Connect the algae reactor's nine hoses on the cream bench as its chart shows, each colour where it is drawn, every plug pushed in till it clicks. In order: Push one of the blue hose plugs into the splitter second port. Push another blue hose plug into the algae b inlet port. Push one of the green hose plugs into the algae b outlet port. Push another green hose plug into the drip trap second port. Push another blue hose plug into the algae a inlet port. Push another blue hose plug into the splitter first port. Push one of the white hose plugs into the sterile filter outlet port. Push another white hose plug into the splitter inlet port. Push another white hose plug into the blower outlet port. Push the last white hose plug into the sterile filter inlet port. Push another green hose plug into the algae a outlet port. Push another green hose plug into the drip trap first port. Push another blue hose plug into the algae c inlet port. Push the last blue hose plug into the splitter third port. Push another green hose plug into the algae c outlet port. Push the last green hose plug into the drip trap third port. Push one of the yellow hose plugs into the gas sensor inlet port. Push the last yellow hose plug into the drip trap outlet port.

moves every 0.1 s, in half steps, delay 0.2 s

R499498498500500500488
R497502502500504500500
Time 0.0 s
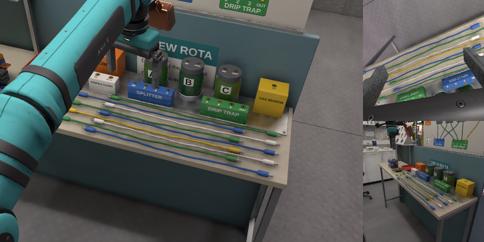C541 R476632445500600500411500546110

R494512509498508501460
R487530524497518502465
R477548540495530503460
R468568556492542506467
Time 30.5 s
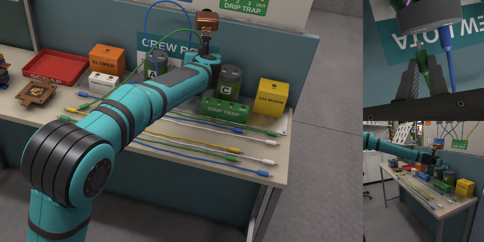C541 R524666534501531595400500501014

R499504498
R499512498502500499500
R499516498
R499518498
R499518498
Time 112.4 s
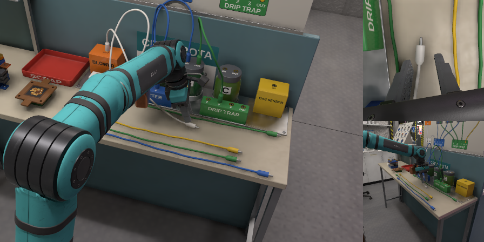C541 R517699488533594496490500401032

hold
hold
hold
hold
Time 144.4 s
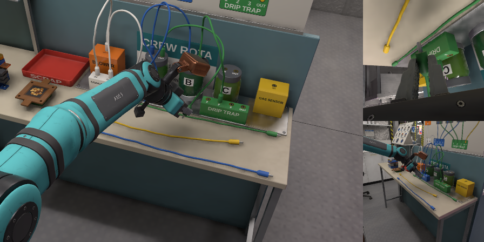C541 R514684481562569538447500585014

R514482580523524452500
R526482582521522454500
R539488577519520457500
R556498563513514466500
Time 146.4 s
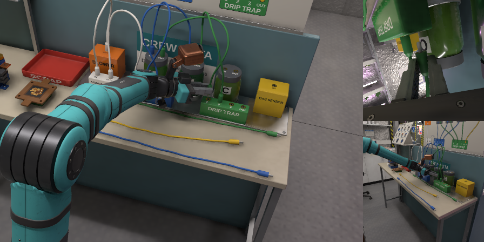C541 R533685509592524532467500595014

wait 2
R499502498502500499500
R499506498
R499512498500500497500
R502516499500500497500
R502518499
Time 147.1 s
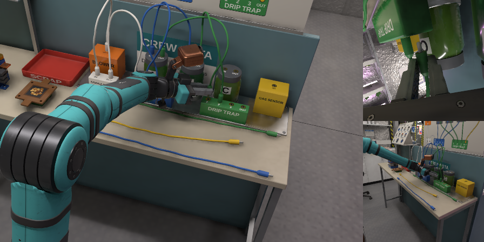C541 R533686509592524532467500595014

R500520497
R500522497
R500524500
R499522498
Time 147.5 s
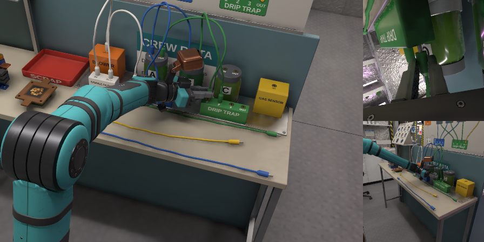C541 R533689509592522532467500595014

R500520500
hold
hold
R502504499
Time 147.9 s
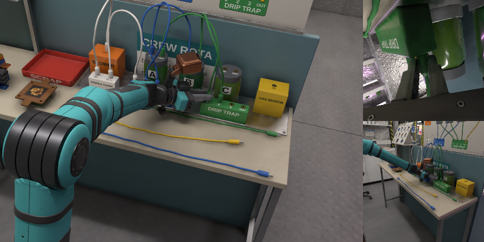C541 R533691509592521532467500595014

R502498499
R502496499
hold
R499496498
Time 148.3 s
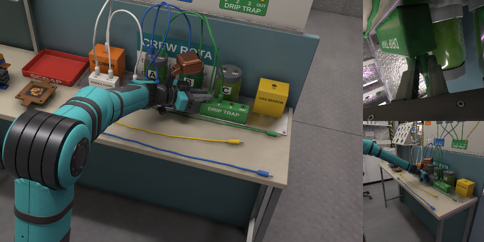C541 R533691509592522532467500595014

hold
hold
R499496498500500500515
R499496498500500500506
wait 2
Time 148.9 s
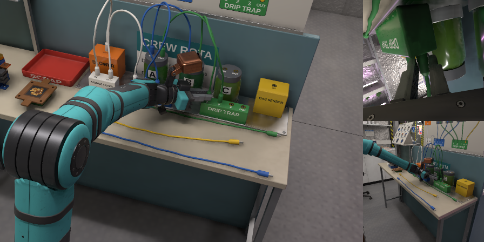C541 R533691509592522532467500595027

R498496497
R488494494
R472488488
R452482480
R437478469499496506500
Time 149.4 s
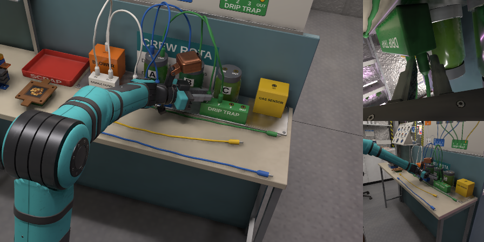C541 R532691509592522532467500595020

R430482456496490515500
R441492443491484526500
R456504433484476536500
R472514429480470541503
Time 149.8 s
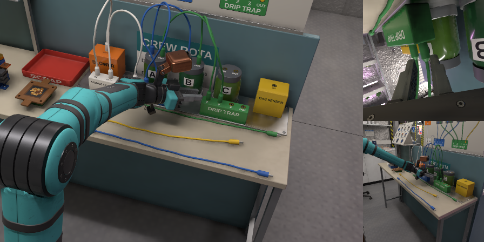C541 R523688504591525533465500594020

R482518429478468545500
R489518435478470542500
R492516442477472538500
R492512447478476532500
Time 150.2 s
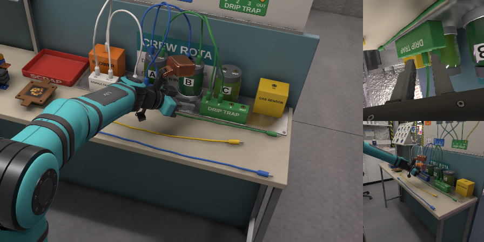C541 R517691492576549542451501587023

R493512451479476529500
R491510455479476526500
R494508460478474525500
R494504463477472523500
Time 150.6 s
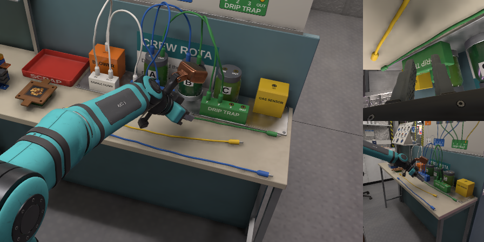C541 R515694483557569545438501578023

R496502466476466524500
R496502463471462525500
R495502462467456526500
R497502461463452524500
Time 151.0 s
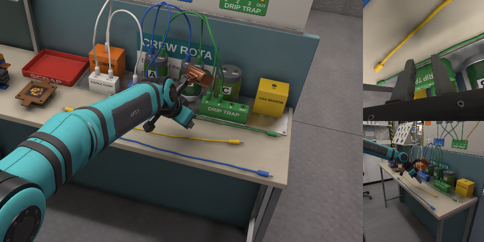C541 R514695476539582542425501566023

R503502459462448522500
R514500456461444517500
R526500457463440514500
R542498459464436508500
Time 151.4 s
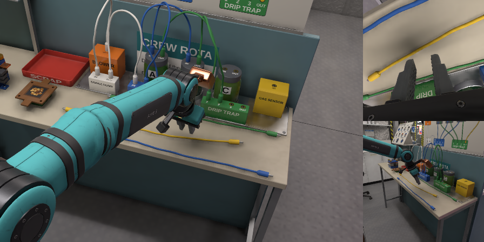C541 R514696469513595529408501539023

R553498461469434505500
R563498461471432501500
R566498461472432498500
R569498462474432494500
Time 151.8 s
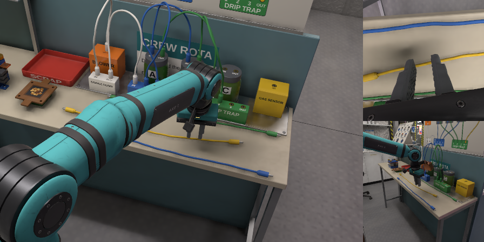C541 R520696463501599513400500506023

R571500462475432493500
R579498460476432490500
R587500457478430489500
R594500456480430485500
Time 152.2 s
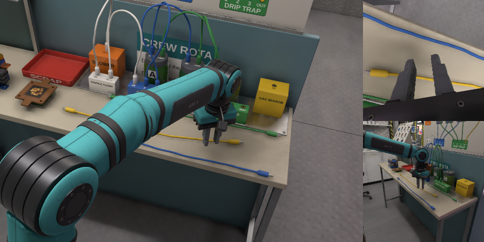C541 R532696456501600498407500464023

R600502455483430483500
R604504454485432481500
R606506456487432482500
R596510460490440482500
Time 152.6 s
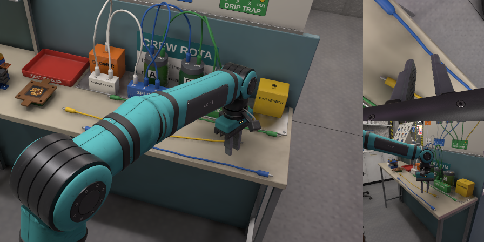C541 R549697449512599489430500428023

R576514466491450484500
R553518475494464487500
R530516487497478492500
R515512494
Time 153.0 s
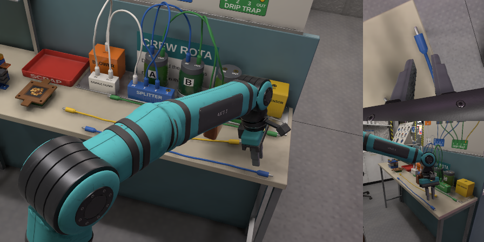C541 R566699442525596490462500408023

hold
hold
hold
hold
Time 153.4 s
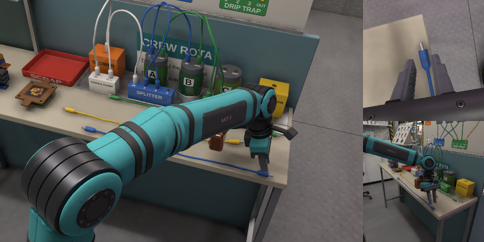C541 R571701440529595491471500404023

hold
hold
R496498501
R494496502
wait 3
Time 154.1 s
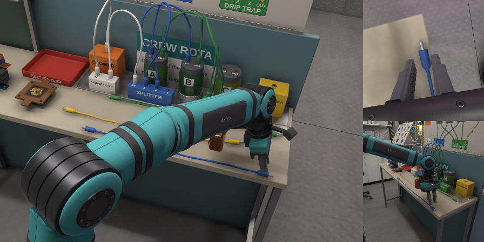C541 R570701440529595491471500404023

R498508497
R498518497500498500500
R498532497
R499538498
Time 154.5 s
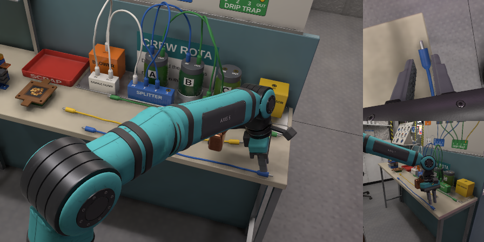C541 R570702440529595491471500404023

R497536500
R497526500
hold
hold
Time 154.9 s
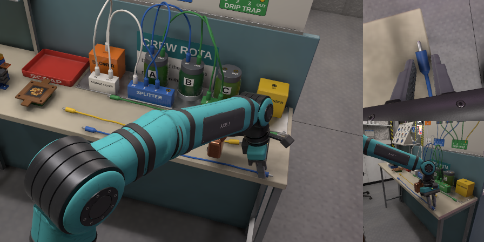C541 R570709440529595491472500404023

hold
R499498498501500502477
hold
hold
hold
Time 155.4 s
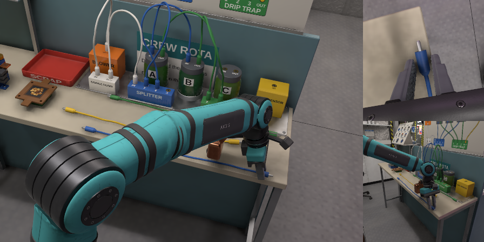C541 R570710440529595491472500404015

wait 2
R497490500
R497482502
R493466507502500503500
R488452518504502509500
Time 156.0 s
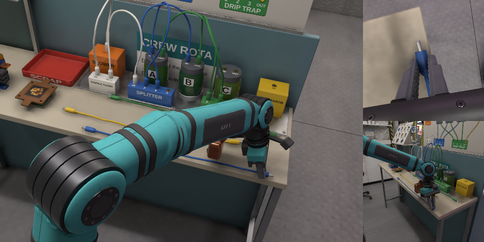C541 R570709440529595492472500404014

R478436535507504520500
R470428555509508530500
R467426572514510541500
R467428582518510551500
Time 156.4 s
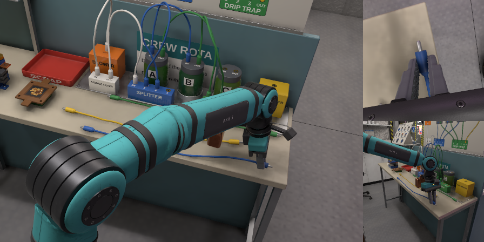C541 R568701444521597494470500405014

R473434587521508558500
R480436590523508562500
R486434592526510562500
R491428592526512562500
